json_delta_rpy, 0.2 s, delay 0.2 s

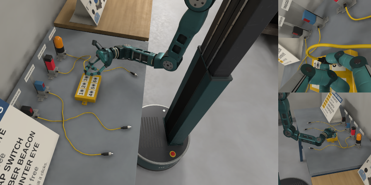R 515 -40 77, 79 44 -43, -38 -20 -90, 20, tips 0 29 107, 10 6 150, -11 7 151. Base. Camera 409 663 856, -16 -58 -80, -99 10 12

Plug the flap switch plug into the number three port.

{"arm": {"position": {"x": 0.2, "y": 0.0, "z": -3.9}, "grip": 0.03}}
